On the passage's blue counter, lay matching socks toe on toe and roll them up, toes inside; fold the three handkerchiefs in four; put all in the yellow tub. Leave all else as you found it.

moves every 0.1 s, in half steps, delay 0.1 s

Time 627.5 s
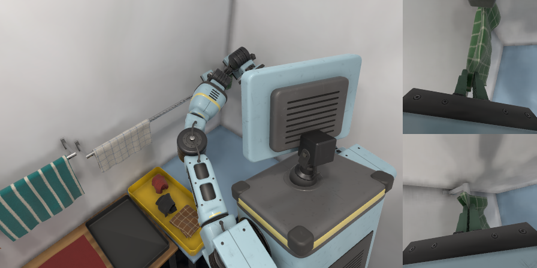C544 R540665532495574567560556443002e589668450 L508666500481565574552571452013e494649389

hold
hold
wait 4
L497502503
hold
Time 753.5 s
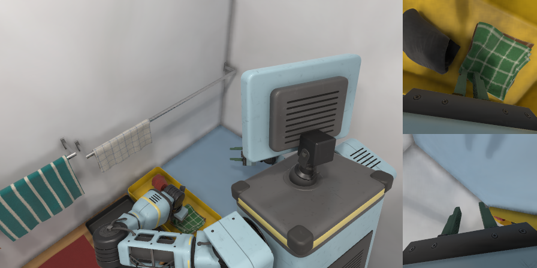C544 R543741464427550546499566425040e636750396 L475770386499600504583503445014e439683324

L492506501502502499503
L494496502503504501500
L497486503504508501500
L497472505504510501500
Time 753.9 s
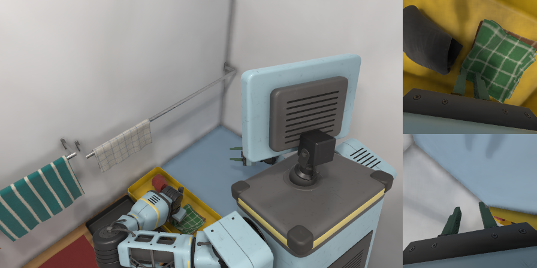C544 R543741464427550546499566425040e636750396 L473771386499600505582504443017e439683323

L497460503504508501503
L499450503504508501500e496472487
L499448503504510501500
L500466500
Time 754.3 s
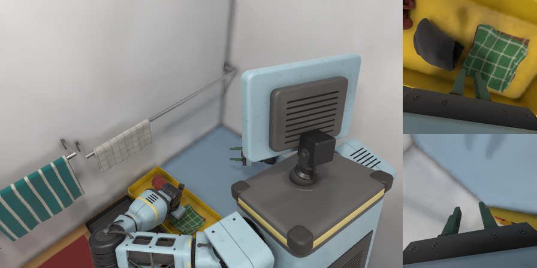C544 R543741464427550546499566425040e636750396 L472763387499600509578506438020e438679320

hold
L500498500
hold
hold
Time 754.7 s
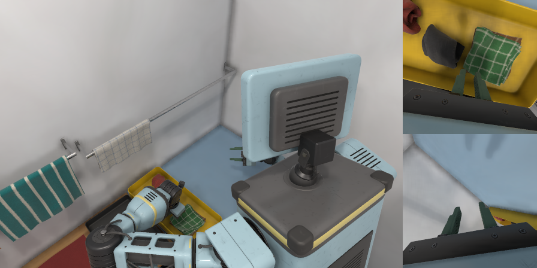C544 R543741464427550546499566425040e636750396 L473759387499600510576507436020e437677319

hold
L510510492497502499500
L521520487495502497500
L524524483493502498500
L522522484493504498500
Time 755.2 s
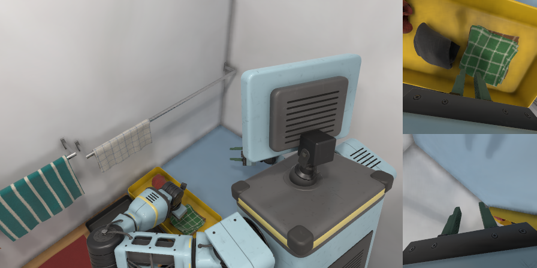C544 R543741464427550546499566425040e636750396 L475761385500600508576505435020e438678320

L519522487493504498500
L514522491495502497500
L509524495
L505526496497500499500
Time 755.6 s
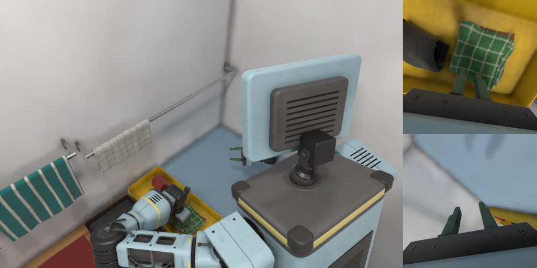C544 R543741464427550546499566425040e636750396 L479766383502600503575501433020e438680322

L504522499
L504518499
L504512494
L506506494
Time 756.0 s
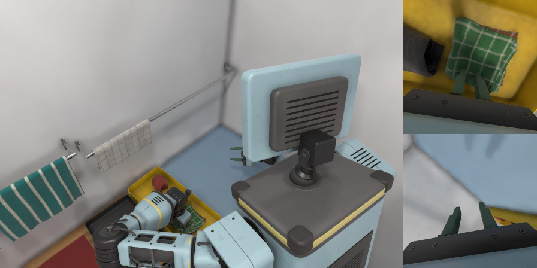C544 R543741464427550546499566425040e636750396 L480770382502600502575500433020e439683324

L508504493
L509504490
L508502491
L506500494
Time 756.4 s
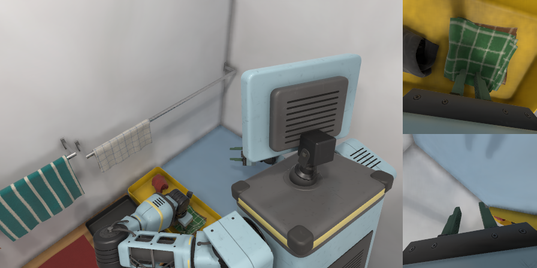C544 R543741464427550546499566425040e636750396 L482772380502600502575500433020e439684323

L503492497503502501500
L502484499507504502503e497488492
L503472501507504502500
L503460501507502502503
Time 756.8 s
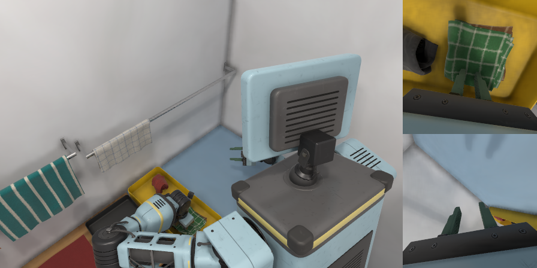C544 R543741464427550546499566425040e636750396 L482769380501600505573503432023e439683322

L503450501507502502500
L500448500505504503500
L500466500503502501500
hold
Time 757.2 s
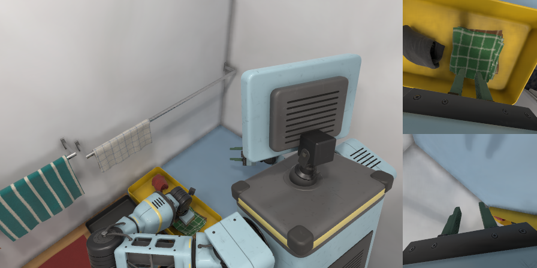C544 R543741464427550546499566425040e636750396 L483759380500600510572507431024e438679318

L500500500500500500500
hold
L501498502500498500500
L498482507504488499500
L492466513508476499500
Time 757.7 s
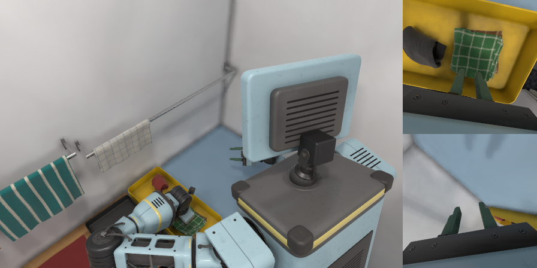C544 R543741464427550546499566425040e636750396 L483758380500600510572507431024e438678318

L488458515508470499500
L489456517508470497503
L489454518509470497500
L489454518510470499500e500482494
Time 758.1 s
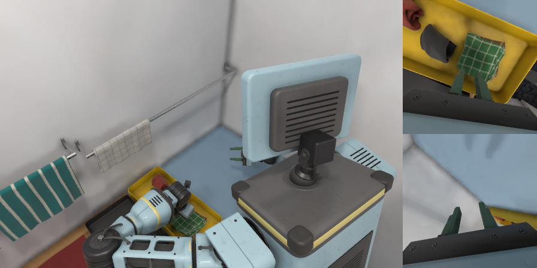C544 R543741464427550546499566425040e636750396 L481750383499599515584509447026e437676315

L489454518510470499500e498478494
L489456518510470499500
L489454518508468497500
L487452519508470497500
